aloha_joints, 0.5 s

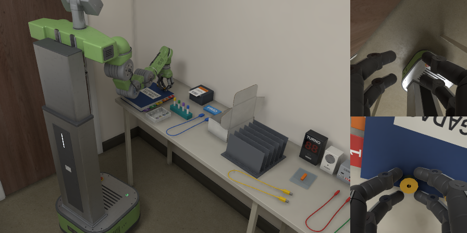R joints -12 27 45 31 47 -130 -37, 622 -79 51, 0 0 -100, -11 99 0, 14, tips 18 -15 147, 18 15 147, -18 15 146, -18 -15 146. L joints 45 -39 95 56 59 -146 135, 328 446 68, 0 0 -100, 53 -85 0, 33, tips 18 25 147, 18 -25 147, -18 -25 147, -18 25 147. Torso joints 649. Base. Camera -1047 -1337 1198, 68 48 -55, 59 -81 2
[0.788, -0.685, 1.658, 0.982, 1.026, -2.556, 2.365, 0.27, 0.018, 0.025, 0.147, 0.018, -0.025, 0.147, -0.018, -0.025, 0.147, -0.018, 0.025, 0.147, -0.214, 0.469, 0.790, 0.544, 0.818, -2.263, -0.650, 0.11, 0.018, -0.015, 0.147, 0.018, 0.015, 0.147, -0.018, 0.015, 0.146, -0.018, -0.015, 0.146, 0.649, 0.000, 0.000, 0.000]

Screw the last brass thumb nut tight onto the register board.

[0.788, -0.686, 1.658, 0.982, 1.026, -2.556, 2.365, 0.27, 0.018, 0.025, 0.147, 0.018, -0.025, 0.147, -0.018, -0.025, 0.147, -0.018, 0.025, 0.147, -0.214, 0.497, 0.655, 0.704, 0.875, -2.348, -1.724, 0.12, 0.018, -0.016, 0.146, 0.018, 0.016, 0.147, -0.018, 0.015, 0.146, -0.018, -0.015, 0.146, 0.649, 0.000, 0.000, 0.000]
